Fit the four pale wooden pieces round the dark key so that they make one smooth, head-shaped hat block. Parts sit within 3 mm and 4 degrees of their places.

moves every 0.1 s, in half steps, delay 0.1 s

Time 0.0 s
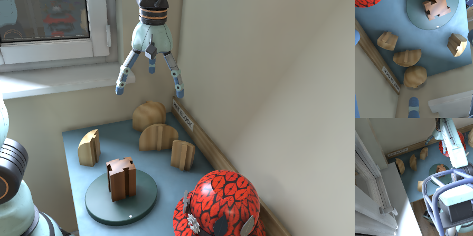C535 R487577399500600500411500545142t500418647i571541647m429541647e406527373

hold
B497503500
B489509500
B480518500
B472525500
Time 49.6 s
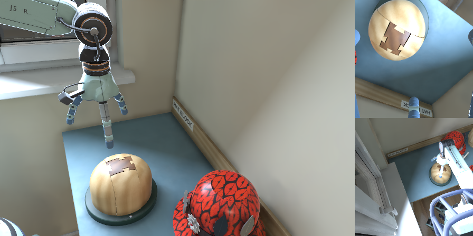C535 R457604389500600500456500590142t500418647i571541647m429541647e377527361

done
